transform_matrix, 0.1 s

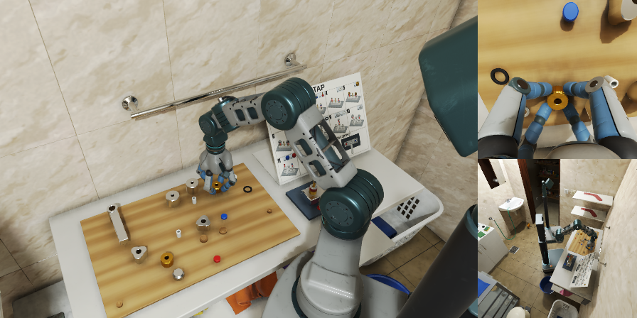R 508 -263 32, 0 0 -100, 100 6 0, 33, tips 0 -25 158, 26 0 157, 0 26 157, -27 0 157. Base. Camera 55 463 916, 34 -66 -67, -88 -47 2
matrix: -0.065 0.998 0.001 0.508 0.998 0.065 0.003 -0.263 0.003 0.001 -1.000 0.032; gripper: 0.033; thumb: 0.000 -0.025 0.158; index: 0.026 0.000 0.157; middle: 0.000 0.026 0.157; ring: -0.027 0.000 0.157
base: 0.000 0.000 0.000

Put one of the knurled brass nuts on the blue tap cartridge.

matrix: -0.065 0.998 0.001 0.509 0.998 0.065 0.003 -0.263 0.003 0.001 -1.000 0.032; gripper: 0.029; thumb: 0.000 -0.023 0.157; index: 0.023 0.000 0.157; middle: 0.000 0.023 0.157; ring: -0.023 0.000 0.156
